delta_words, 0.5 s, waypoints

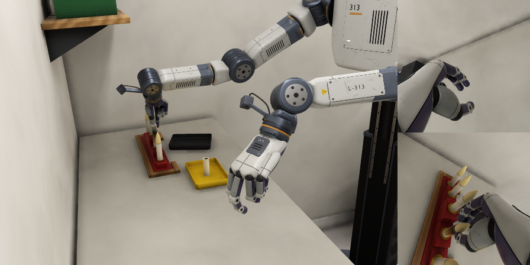R -193 505 1323, -1 100 0, 1 0 100, 19, tips 14 29 124, 24 63 124, 6 64 124, -10 42 60, -22 41 53. L 78 421 656, 0 100 0, 77 0 64, 30, tips 15 -24 125, 24 -69 125, 6 -69 125, -10 -40 66, -22 -39 59. Base. Camera 648, -2 38 93, 100 5 0

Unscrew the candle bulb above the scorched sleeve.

R right 1 up 1 cw 10 tipright 1 open 1t501500501i500501501m500500501r500499503l501498504 L right 0 close 1t500500500i500500501m500500501r500500500l500500500 B500500500
